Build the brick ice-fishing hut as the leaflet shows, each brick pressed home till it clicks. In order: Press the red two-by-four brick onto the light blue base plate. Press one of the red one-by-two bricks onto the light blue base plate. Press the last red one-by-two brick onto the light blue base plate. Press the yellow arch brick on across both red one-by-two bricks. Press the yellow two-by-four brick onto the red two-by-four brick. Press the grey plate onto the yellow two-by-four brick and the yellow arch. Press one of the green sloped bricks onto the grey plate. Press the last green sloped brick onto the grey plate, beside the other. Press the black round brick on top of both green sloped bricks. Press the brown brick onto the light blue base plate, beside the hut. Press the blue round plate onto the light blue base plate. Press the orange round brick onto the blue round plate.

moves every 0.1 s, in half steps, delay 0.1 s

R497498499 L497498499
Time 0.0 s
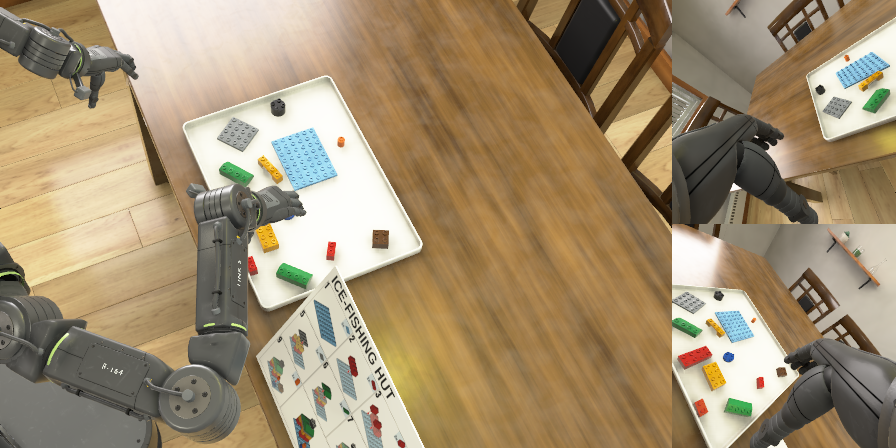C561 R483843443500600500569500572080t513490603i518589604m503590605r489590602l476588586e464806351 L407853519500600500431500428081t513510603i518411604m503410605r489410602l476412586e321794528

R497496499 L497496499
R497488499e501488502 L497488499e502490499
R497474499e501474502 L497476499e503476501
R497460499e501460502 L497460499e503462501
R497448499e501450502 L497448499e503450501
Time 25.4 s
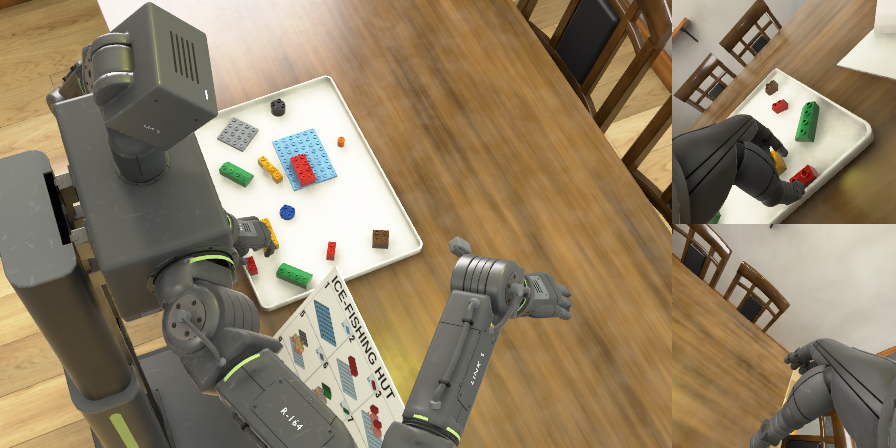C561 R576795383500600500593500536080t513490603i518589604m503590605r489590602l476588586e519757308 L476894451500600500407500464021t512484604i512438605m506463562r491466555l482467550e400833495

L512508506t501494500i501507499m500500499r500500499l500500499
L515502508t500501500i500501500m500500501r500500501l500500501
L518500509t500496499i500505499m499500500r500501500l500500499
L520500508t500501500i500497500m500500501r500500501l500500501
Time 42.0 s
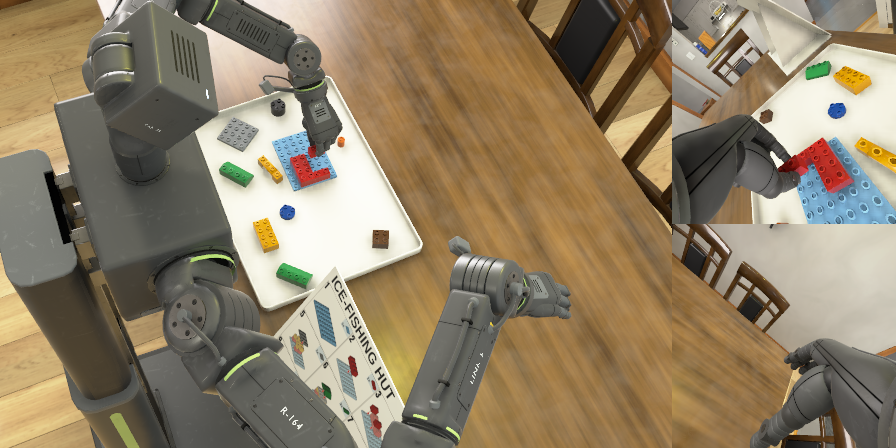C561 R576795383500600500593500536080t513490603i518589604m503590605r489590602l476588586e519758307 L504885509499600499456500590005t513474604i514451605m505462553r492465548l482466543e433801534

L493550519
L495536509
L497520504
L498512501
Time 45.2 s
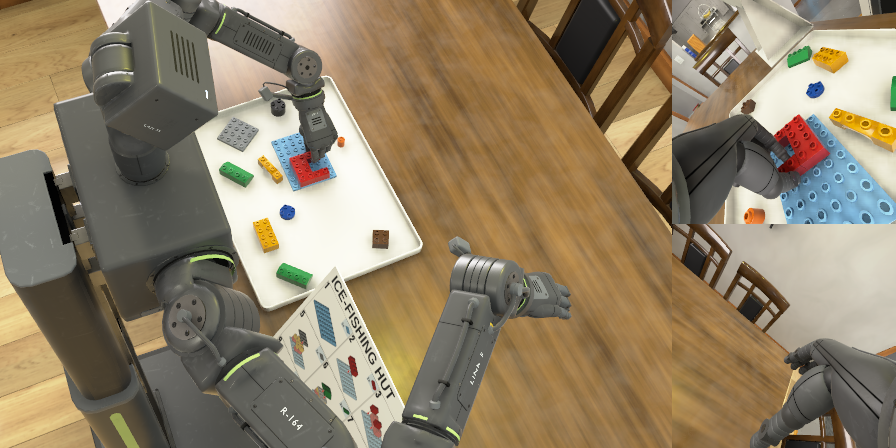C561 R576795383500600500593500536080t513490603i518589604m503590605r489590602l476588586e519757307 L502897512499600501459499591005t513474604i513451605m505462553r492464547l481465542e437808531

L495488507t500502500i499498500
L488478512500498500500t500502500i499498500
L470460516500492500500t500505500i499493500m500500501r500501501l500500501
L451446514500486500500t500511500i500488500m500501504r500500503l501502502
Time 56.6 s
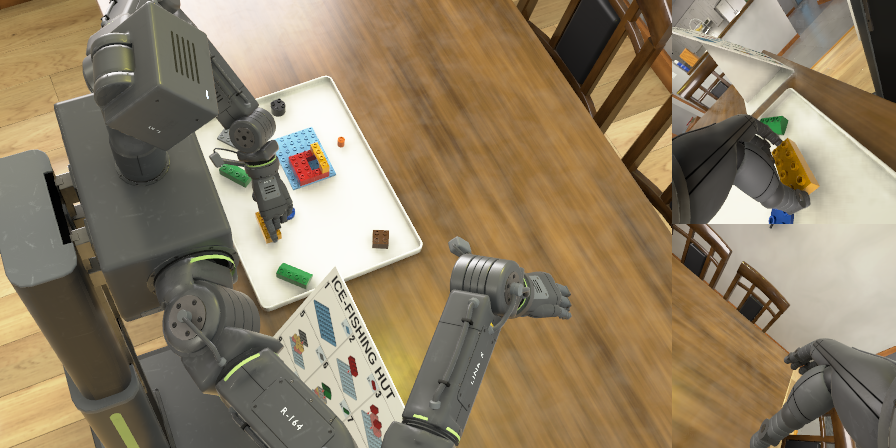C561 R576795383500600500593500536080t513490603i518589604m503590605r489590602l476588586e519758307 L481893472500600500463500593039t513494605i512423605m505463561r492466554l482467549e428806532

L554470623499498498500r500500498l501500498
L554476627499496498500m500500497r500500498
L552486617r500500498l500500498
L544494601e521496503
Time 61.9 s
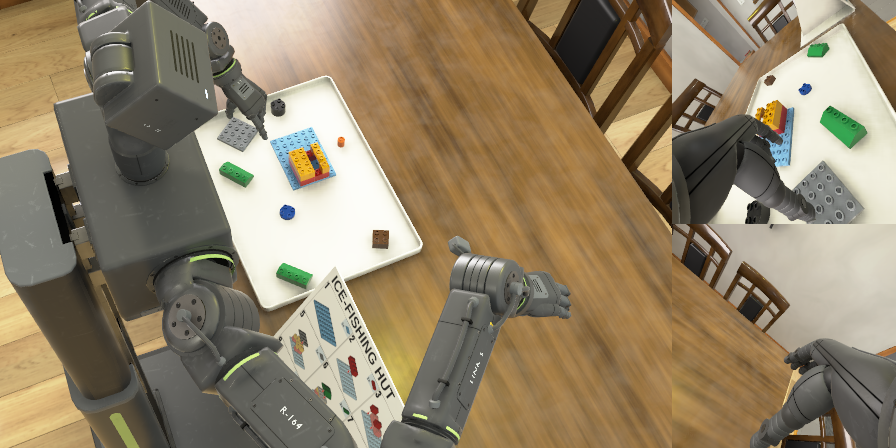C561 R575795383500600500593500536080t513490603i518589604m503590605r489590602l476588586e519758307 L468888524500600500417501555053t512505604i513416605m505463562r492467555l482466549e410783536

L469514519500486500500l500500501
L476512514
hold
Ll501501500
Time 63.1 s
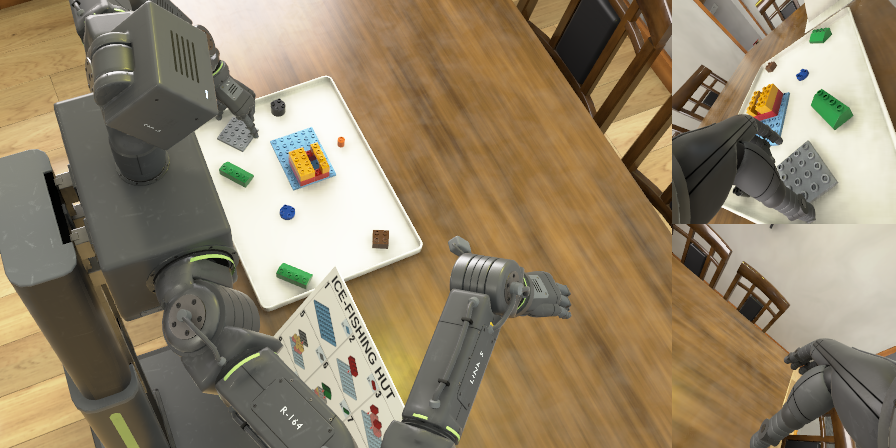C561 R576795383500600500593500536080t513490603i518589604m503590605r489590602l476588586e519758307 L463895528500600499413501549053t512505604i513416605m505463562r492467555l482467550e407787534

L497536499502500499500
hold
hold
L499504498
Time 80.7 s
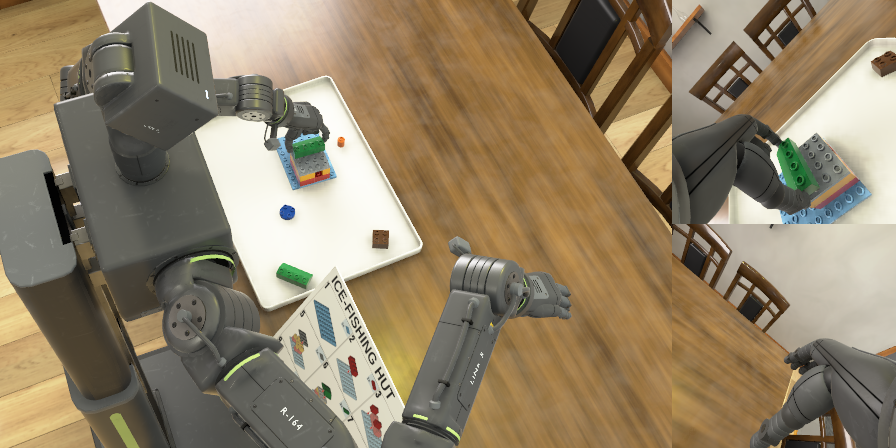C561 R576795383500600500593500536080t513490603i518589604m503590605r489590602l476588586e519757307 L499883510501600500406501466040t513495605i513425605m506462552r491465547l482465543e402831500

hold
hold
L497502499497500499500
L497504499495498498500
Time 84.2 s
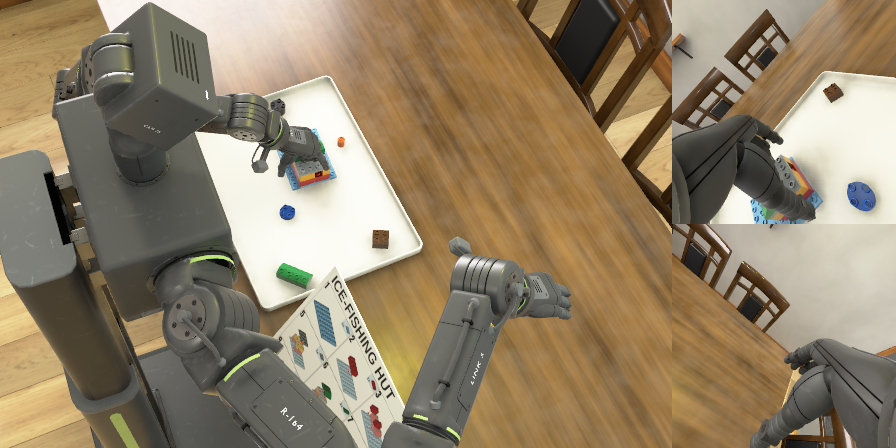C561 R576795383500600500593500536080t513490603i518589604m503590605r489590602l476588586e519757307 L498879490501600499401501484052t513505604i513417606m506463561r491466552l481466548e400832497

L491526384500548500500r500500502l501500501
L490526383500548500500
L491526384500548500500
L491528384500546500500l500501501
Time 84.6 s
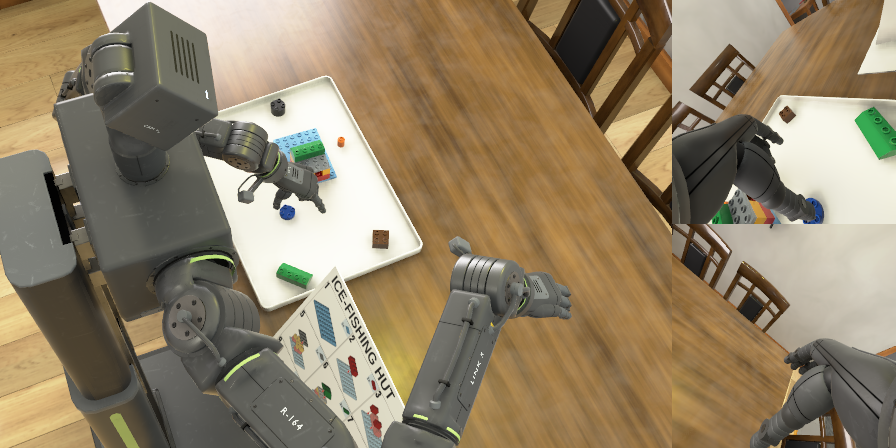C561 R576795383500600500593500536080t513490603i518589604m503590605r489590602l476588586e519757307 L496883471500600500401500511052t513505604i513417606m506463562r492467555l482466549e401833495

L491528389500542500500
L491528398500536500500
L493524421500526500500
L494520445
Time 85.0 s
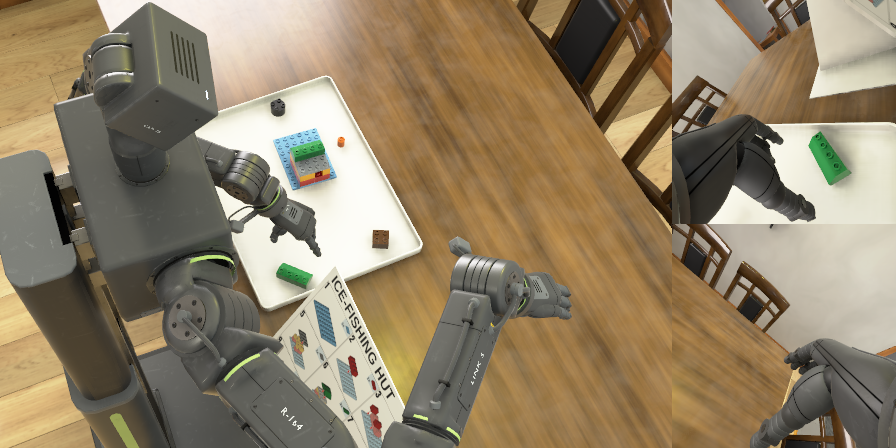C561 R576795383500600500593500536080t513490603i518589604m503590605r489590602l476588586e519757307 L495888453500600500406500534052t513505604i513417606m506463562r492467555l482467550e405837492

hold
hold
hold
L499500498
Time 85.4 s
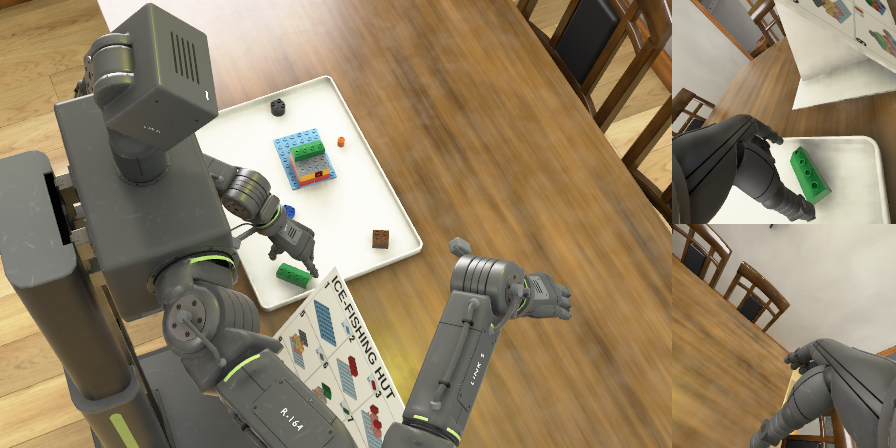C561 R576795383500600500593500536080t513490603i518589604m503590605r489590602l476588586e519757307 L494890446500600501408500540052t513505604i513417606m506463562r492467555l482467550e407838489

hold
hold
L498508501
L496518502
L496530502
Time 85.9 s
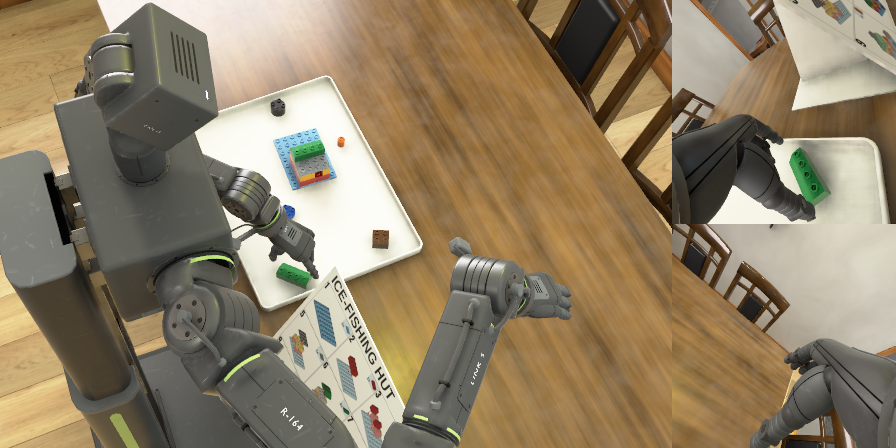C561 R576795383500600500593500536080t513490603i518589604m503590605r489590602l476588586e519757307 L494891446500600500408500540052t513505604i513417606m506463562r492467555l482467550e407839489

L496538502
L498534501
L498528501
hold
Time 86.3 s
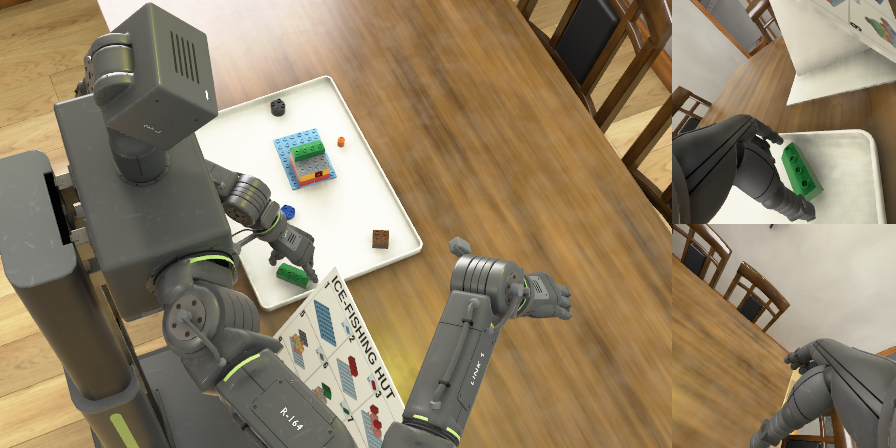C561 R576795383500600500593500536080t513490603i518589604m503590605r489590602l476588586e519757307 L494896446500600500408500540052t513505604i513417606m506463562r492467555l482467550e407839488

L498508501
hold
hold
hold
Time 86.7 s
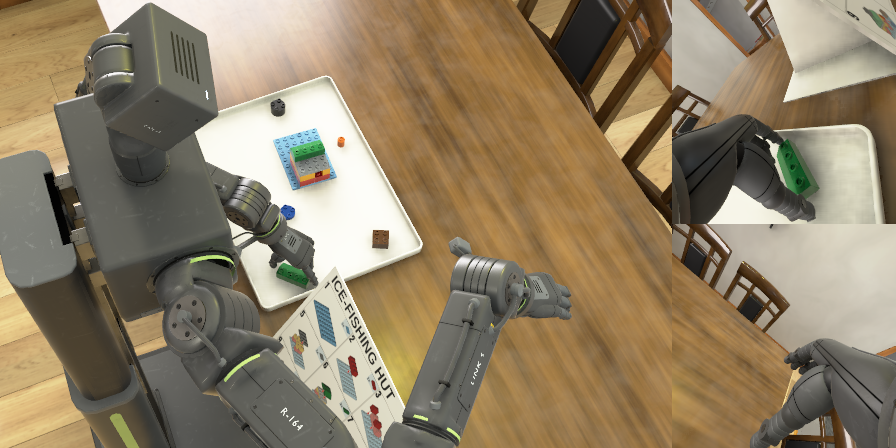C561 R576795383500600500593500536080t513490603i518589604m503590605r489590602l476588586e519757307 L494898446500600500408500540052t513505604i513417606m506463562r492467555l482467550e407839488

Lt500496500i499502500
L496498502498500501500t500494500i499504500
hold
L495500503t500495500i500503500
L495500503t500495500i500503500
L495498503t500494500i500503500
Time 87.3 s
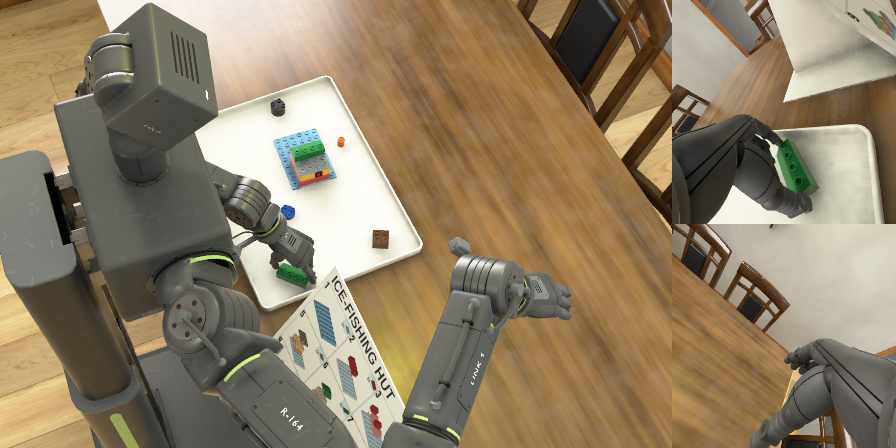C561 R576795383500600500593500536080t513490603i518589604m503590605r489590602l476588586e519757307 L494898446500600500408500540044t513499604i512421606m506463562r492467555l482467550e407839488

L495488504t500495500i500503500
L497476508
L500464522500510500500t501490500i501510501m500500498r500499498l500500498
L503460539499520498500t501484500i501517501m500500497r500500497l501500498
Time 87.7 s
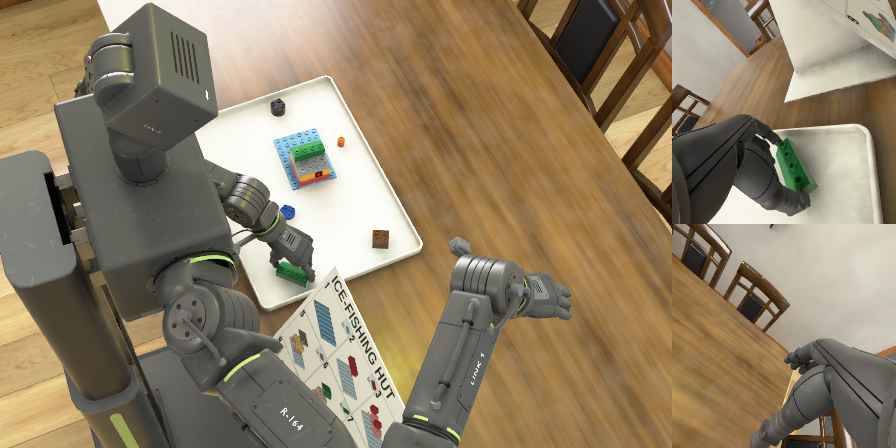C561 R576795383500600500593500536080t513490603i518589604m503590605r489590602l476588586e519757307 L493897446499600500408500540040t513495604i512422605m506463562r492467555l482467550e407839489

L505464544499532498500
L505474542500540500500t501483499i501517500m500500497r500500498l501499498
L503482539500546500500m500500497r500500498
L501486535500548500500r500500498l500500498
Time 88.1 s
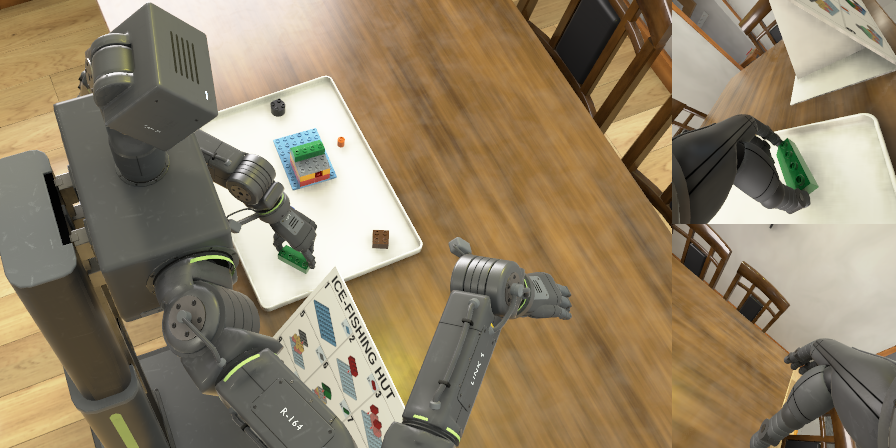C561 R576795383500600500593500536080t513490603i518589604m503590605r489590602l476588586e519757307 L494891452500600500415500553039t513494605i513424606m506463559r492467552l482467548e411834501

L501488535500548500500t500483499m500500497r500500498l500500498
L503488534500548500500
L504490536500548500500m500500498r500500498l500499498
L504490536498548501500m500500498r500499498
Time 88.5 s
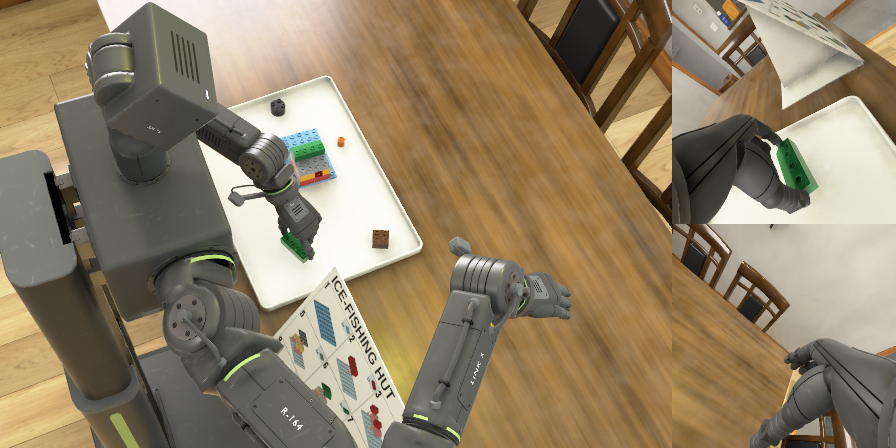C561 R576795383500600500593500536080t513490603i518589604m503590605r489590602l476588586e519757307 L495889458500600500432500574039t513494605i513424606m506463555r492466550l482467545e419828513

L504490536498548501500
L504490536498550501500
L503490534500550500500t501483499m500499499r500499499l500499499
L503490534500550500500
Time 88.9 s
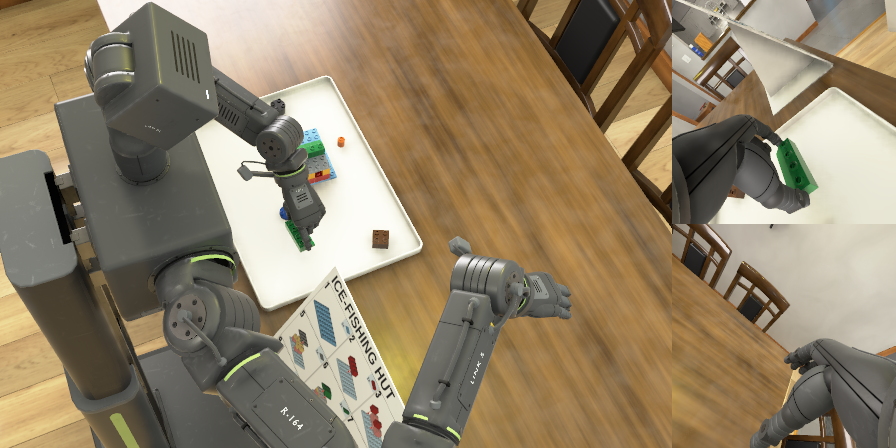C561 R576795383500600500593500536080t513490603i518589604m503590605r489590602l476588586e519757307 L496888464500600500455500589039t512494605i513424606m506463553r492466548l482466544e426822520

L503490534500548500500
L505490533500548500500
L505490533499548498500r499499499
L505490533499550498500
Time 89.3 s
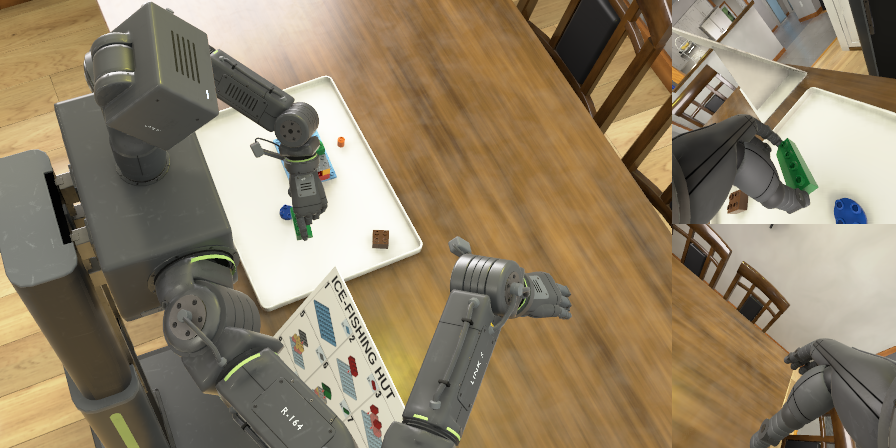C561 R576795383500600500593500536080t513490603i518589604m503590605r489590602l476588586e519757307 L497886469500600500481500598039t513494605i513424606m506462553r492465548l482465543e432820523

L503492534498550501500
L503492534500550500500
L503492534500548500500e543486506
L503492534500548500500e546480509
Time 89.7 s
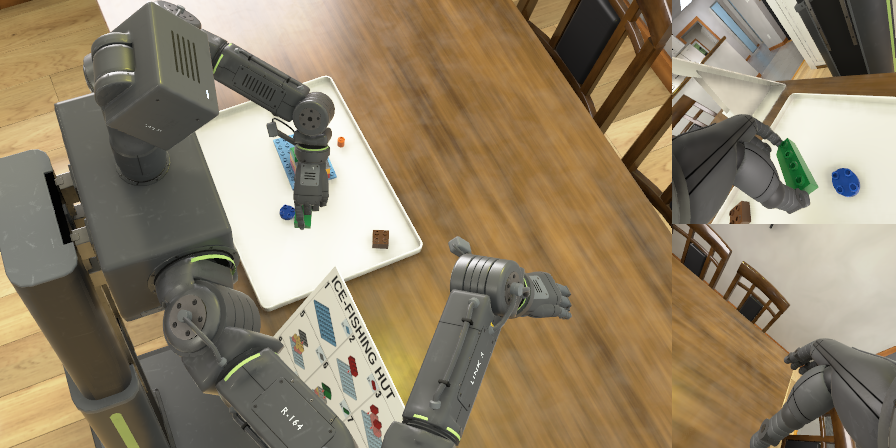C561 R576795383500600500593500536080t513490603i518589604m503590605r489590602l476588586e519757307 L498885475500600499509501600039t513494605i513424606m506462553r491464547l482465543e437819523

L503492534500548500500e550474512
L503492534500548500500e552474511
L503490534500548500500e551472509
L503490534500548500500e551472509
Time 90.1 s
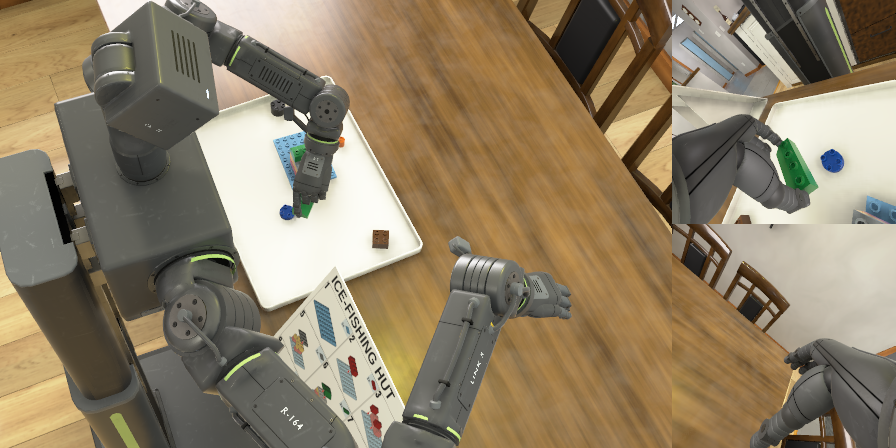C561 R576795383500600500593500536080t513490603i518589604m503590605r489590602l476588586e519757307 L499884480500600499535501594039t513494605i513424606m506462553r491464547l482465543e445815525

L503490534500550500500e553468508
L503492534502550499500e557460508
L505492533502550499500t502483499e562452508
L505492533502548499500e563446507
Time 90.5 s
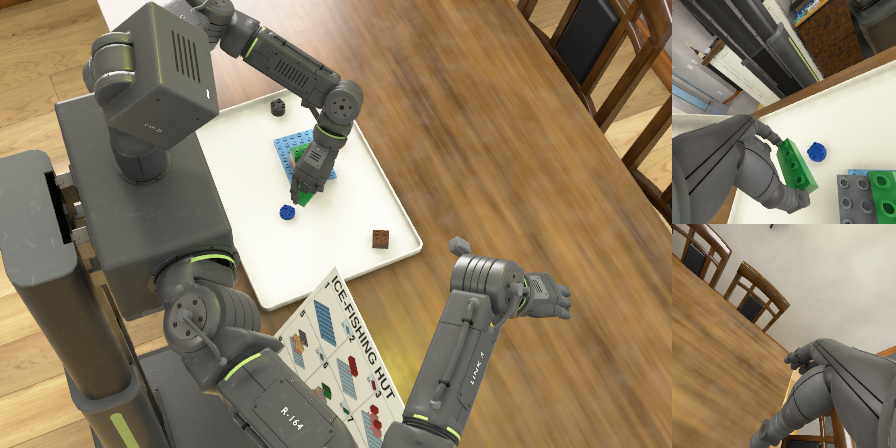C561 R576795383500600500593500536080t513490603i518589604m503590605r489590602l476588586e519757307 L500883486500600499559501580039t513494605i513424606m506462553r491464547l482465543e453810526

L504492536500548500500e563446506
L502492537500548500500e561446502
L502494537500548500500e556450497
L503494539500548500500e555452494
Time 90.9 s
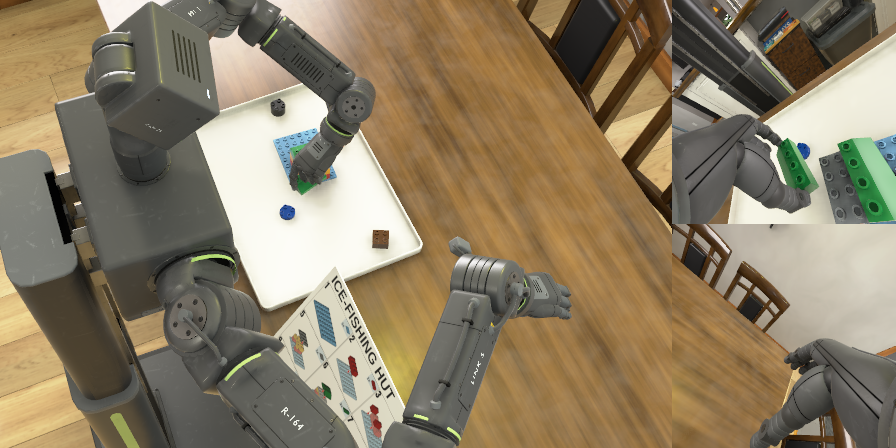C561 R576795383500600500593500536080t513490603i518589604m503590605r489590602l476588586e519757307 L501882491500600499579500561039t513494605i513424606m506462553r491464547l482465543e462801528

L504496545503544501500e549456492
L506498550503538501500e542462491
L504504540e533474491
L503510525500514500500e524484491
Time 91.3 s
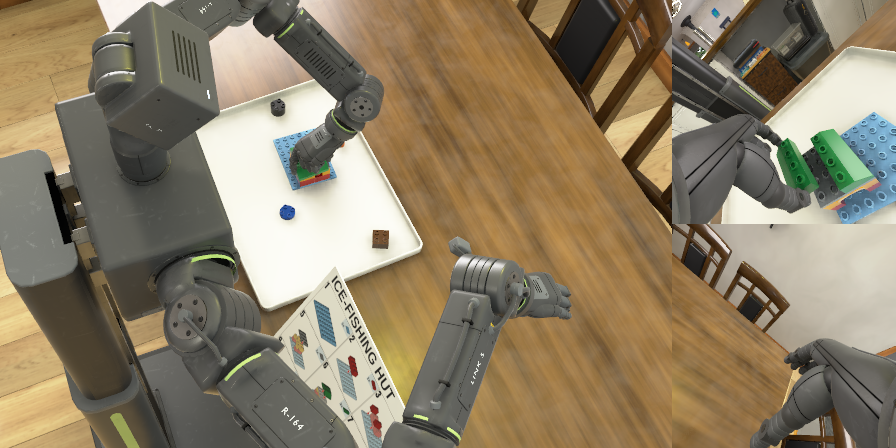C561 R576795383500600500593500536080t513490603i518589604m503590605r489590602l476588586e519757307 L502881498500600499592500540039t513494605i513424606m506462553r491464547l482465543e470794527

L499510512e516494492
L497510504e510498493
Le506500495
hold
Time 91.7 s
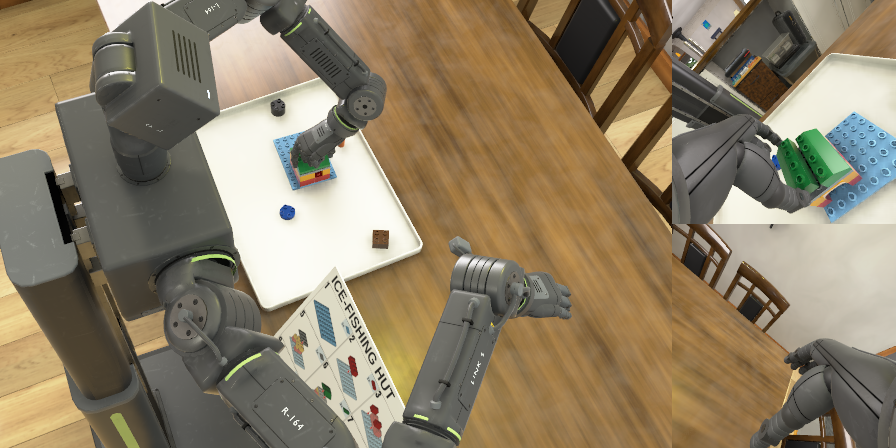C561 R576795383500600500593500536080t513490603i518589604m503590605r489590602l476588586e519757307 L502883501500600499594501534039t513494605i513424606m506462553r491464547l482465543e473792526

hold
hold
L498500501502500499500
L499500503503500501500e511492495
L498500505e517488494
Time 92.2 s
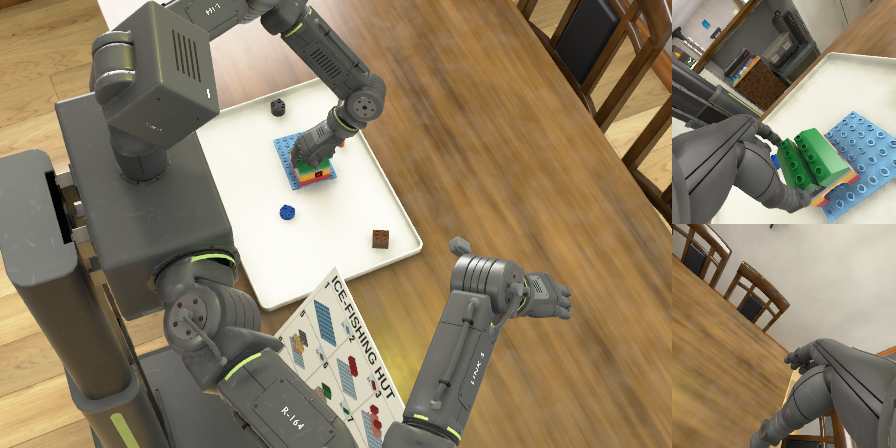C561 R576795383500600500593500536080t513490603i518589604m503590605r489590602l476588586e519757307 L502884501500600500594500534039t513494605i513424606m506462553r491464547l482465543e473792525

L498500505504502503500e516490492
L500502504e510494493
L499504503e508500494
L498506501502500499500
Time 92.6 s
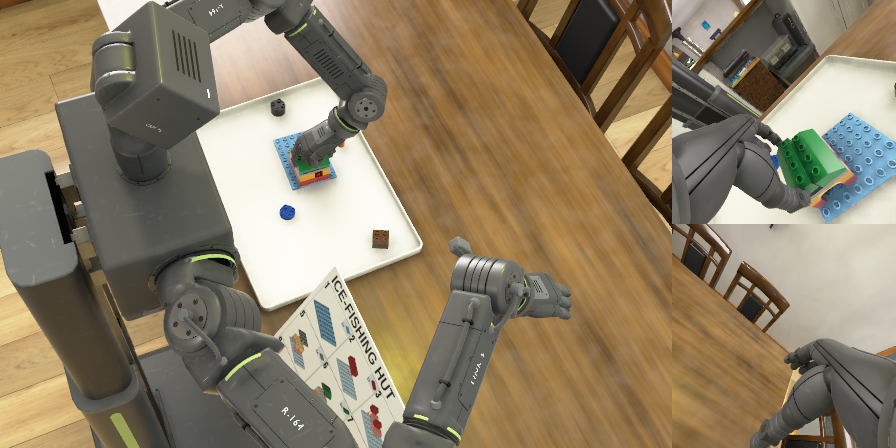C561 R576795383500600500593500536080t513490603i518589604m503590605r489590602l476588586e519757307 L502884502499600501594501533039t513494605i513424606m506462553r491464547l482465543e475790524

L498508501
hold
hold
hold
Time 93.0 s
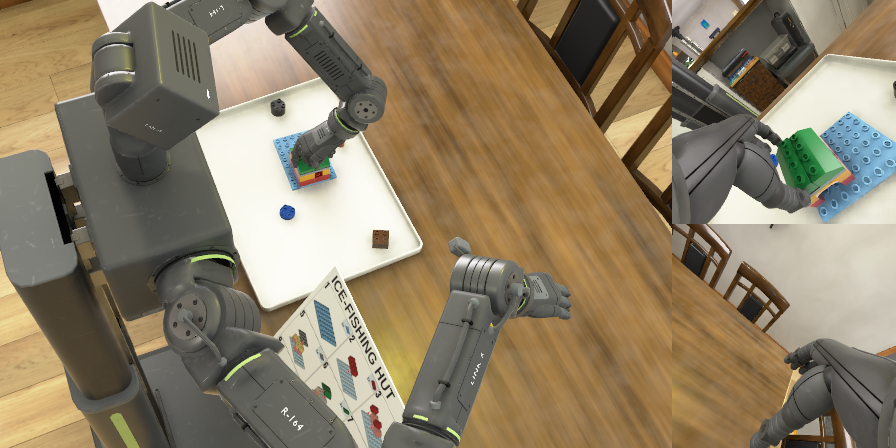C561 R576795383500600500593500536080t513490603i518589604m503590605r489590602l476588586e519757307 L502885502499600502594500533039t514494605i513424606m506462553r491464547l482465543e476790524

L498508501t500479498i501521499
L498512501t501468494i502532496
L498516501t502467493i503534495
L497522499t502467493
L497526499i503535494
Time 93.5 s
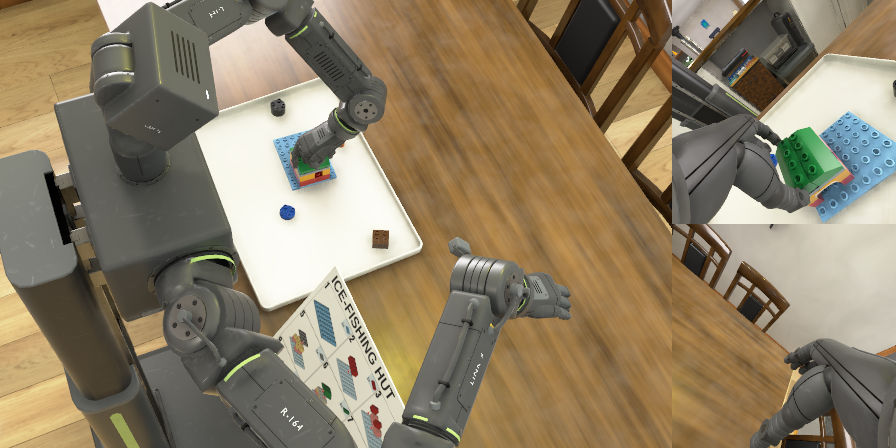C561 R576795383500600500593500536080t513490603i518589604m503590605r489590602l476588586e519757307 L502885502499600502594500533038t513493605i513424606m506462553r491464547l482465543e476791524

L496528502t501467493i502534495
hold
L496522502
hold
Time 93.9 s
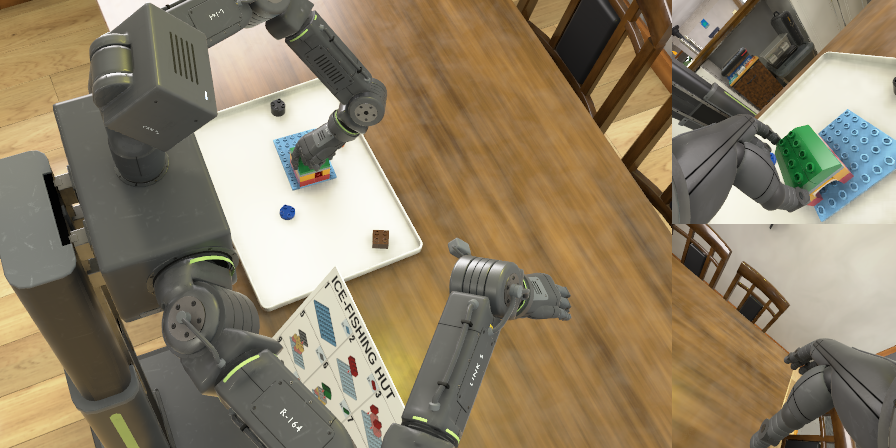C561 R575795383500600501593500536080t513490603i518589604m503590605r489590602l476588586e519757307 L503887502499600502594500533038t514493604i513424606m506462553r491464547l482465543e476792523

hold
hold
L497506499t501475496i502526498
L498496501t500491500i500509501
L498494501t500501500i500499500
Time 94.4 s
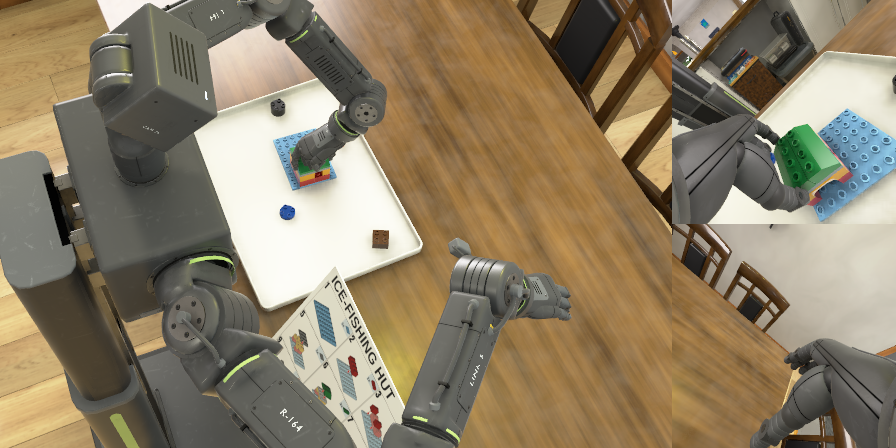C561 R576795383500600500593500536080t513490603i518589604m503590605r489590602l476588586e519757307 L503887502499600502594500533038t513493604i513423606m506462553r491464547l482465543e476792523

L498492501t500501500i500499500
L496482502502500499500t500502500i500499500
L494472505502498499500t500502500i500499500
L486464518502488499500t500506500i500495500m500500501r500501501l500500501
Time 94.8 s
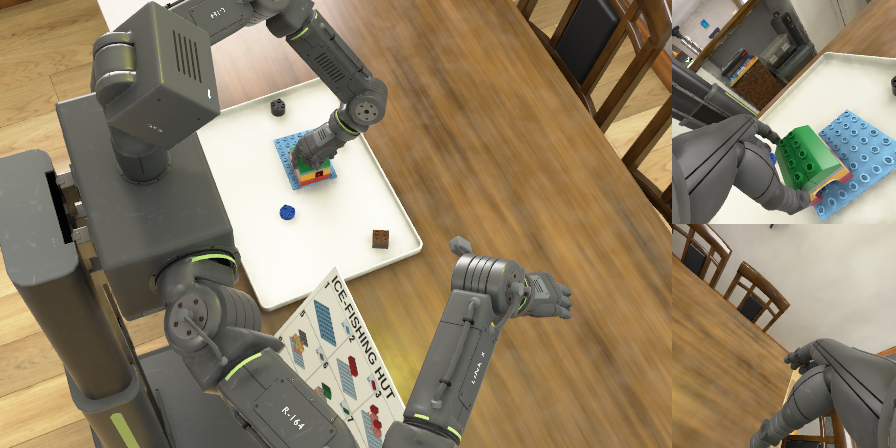C561 R576795383500600500593500536080t513490603i518589604m503590605r489590602l476588586e519758307 L503886502499600502594500533042t513496604i513421605m506462553r491464547l482465543e476791524

L481464534500478500500t500509500i500494500m500501505l500500502e471472527
L479472539500466500500t499507500i500497500m500502506r500501505l500502504
L481482535500458500500i500501500m500501506r500501504l501503504
L483488530500452500500i500502500m500500505l501501504
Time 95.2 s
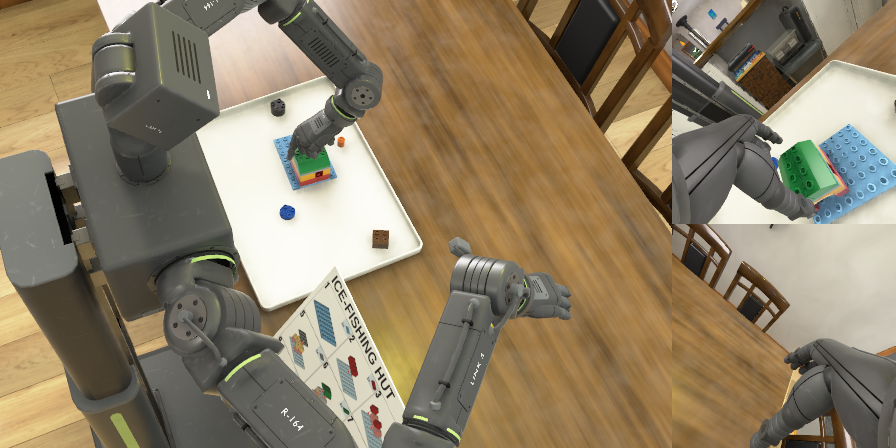C561 R576795383500600500593500536080t513490603i518589604m503590605r489590602l476588586e519758307 L501880506499600503591499543052t513504604i513415605m506464557r491465549l481465545e471787528

L484492527499450498500r501501503l501500503
L485494525499450498500
L485496525499450498500r500500502
L485496525500450500500r500500502l500500501e463496515
